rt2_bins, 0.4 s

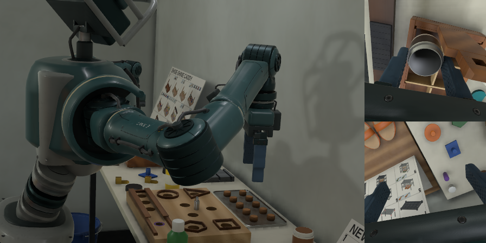R 319 -335 258, 1 1 -100, 25 97 1, 110. L 295 743 104, -2 1 -100, 100 -5 -2, 49. Base. Camera -148 -1344 574, 29 93 -21, 96 -29 5

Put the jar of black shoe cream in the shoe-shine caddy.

0 128 128 128 128 128 128 0 132 126 111 126 125 128 165 128 128 128
